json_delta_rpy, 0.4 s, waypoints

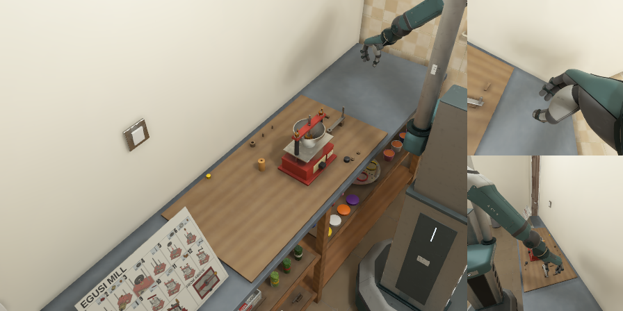R 230 524 280, 0 0 -100, 34 94 0, 32, tips 15 23 125, 24 71 125, 6 70 125. Base. Camera -1253 -190 1378, 48 51 -71, 67 -74 -8

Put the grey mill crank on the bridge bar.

{"arm": {"position": {"x": -111.8, "y": 20.6, "z": -110.9}, "rotation": {"roll": -0.2, "pitch": 0.0, "yaw": 11.9}, "thumb": {"thumb_x": 0.1, "thumb_y": 0.3, "thumb_z": -0.8}, "index": {"index_x": 0.0, "index_y": 0.1, "index_z": 0.0}, "middle": {"middle_x": 0.0, "middle_y": 0.2, "middle_z": 0.1}}, "base": {"forward": 0.1, "left": 0.0, "turn_left": 0.0}}
